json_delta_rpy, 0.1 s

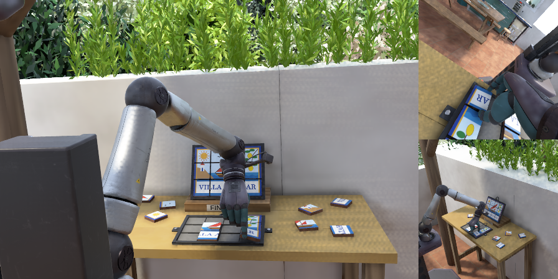R 396 -251 31, -2 -10 -99, -100 -5 2, 33, tips 14 12 124, 14 75 125, 6 45 63, -10 43 56, -22 42 51. Base. Camera -634 -350 500, 96 17 -20, 16 -98 -6

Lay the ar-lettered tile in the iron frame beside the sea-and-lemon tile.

{"arm": {"position": {"x": -0.3, "y": 0.1, "z": -0.9}, "rotation": {"roll": -0.6, "pitch": -0.2, "yaw": 0.1}, "grip": 0.20, "thumb": {"thumb_x": -0.5, "thumb_y": -9.8, "thumb_z": 1.0}, "index": {"index_x": -1.5, "index_y": 9.3, "index_z": 1.5}}}
